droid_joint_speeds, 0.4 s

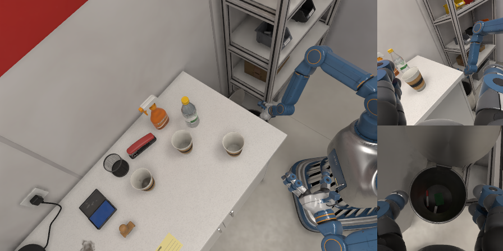R joints 60 71 27 105 17 -52 38, 461 -423 569, 53 -38 -76, -59 -81 0, 86, tips 0 -55 116, 15 53 118, -15 54 117. L joints -2 14 -19 109 68 88 -55, 432 117 1129, 11 -99 -7, -94 -8 -32, 115, tips 0 72 116, 15 -71 117, -15 -71 117. Torso joints 71. Camera 685 332 2076, 12 -44 -89, -98 8 -17

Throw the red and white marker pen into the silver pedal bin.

[0.00, -0.27, 0.06, 0.36, 0.12, -0.12, 0.03, 0.22, 0.000, 0.000, 0.000, 0.000, 0.000, 0.000, 0.000, 0.000, 0.000, 0.00, 0.00, 0.00, 0.00, 0.00, 0.00, 0.00, 0.00, 0.000, 0.000, 0.000, 0.000, 0.000, 0.000, 0.000, 0.000, 0.000, 0.000]
